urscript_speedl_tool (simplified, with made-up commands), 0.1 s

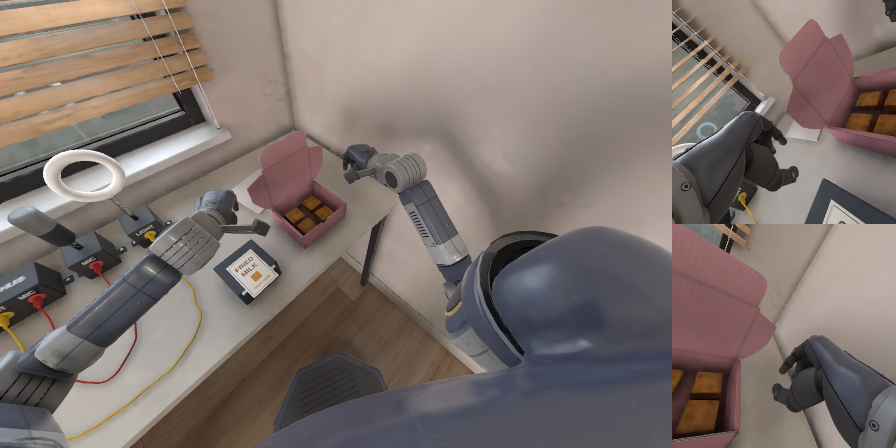R 35 454 530, -29 90 34, -29 -42 86, 8, tips 16 30 123, 16 62 124, 6 44 73, -10 40 65, -21 39 58. L -250 448 352, -12 94 33, 16 35 -93, 23, tips 15 -20 124, 15 -73 125, 6 -43 74, -10 -40 66, -21 -39 60. Base. Camera 606, 0 80 60, 100 0 0

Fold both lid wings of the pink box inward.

right: speedl(in_tool([-0.003, 0.157, 0.065, -0.09, 0.21, -0.72]), a=5)
right: rq_move(193)
right: set_thumb([0.000, 0.000, 0.000])
right: set_index([0.000, 0.000, 0.000])
right: set_middle([0.000, 0.000, 0.000])
right: set_ring([0.000, 0.000, 0.000])
right: set_little([0.000, 0.000, 0.000])
left: speedl(in_tool([0.004, -0.086, 0.027, 0.24, -0.11, -0.31]), a=5)
left: rq_move(194)
left: set_thumb([0.000, 0.000, 0.000])
left: set_index([0.000, 0.000, 0.000])
left: set_middle([0.000, 0.000, 0.000])
left: set_ring([0.000, 0.000, 0.000])
left: set_little([0.000, 0.000, 0.000])
set_base([0.000, 0.000, 0.00])
